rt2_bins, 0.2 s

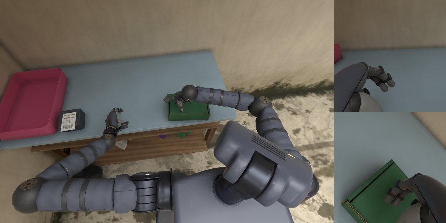R 537 74 115, -18 -4 -98, 96 22 -18, 41, tips 15 18 124, 24 74 126, 6 75 125, -10 41 66, -22 39 59. L 485 383 124, 51 -37 -78, -82 -49 -30, 56, tips 15 -11 124, 24 -83 125, 7 -83 125, -10 -40 66, -21 -39 59. Base. Camera -15 152 972, 52 -1 -85, -5 -100 -2

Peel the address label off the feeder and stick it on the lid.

0 129 112 136 137 119 147 167 128 129 128 128 125 128 128 125 128 128 128 128 128 128 128 115 163 134 148 115 131 105 128 128 128 128 128 128 128 128 128 128 128 128 128 128 128 128 128 128
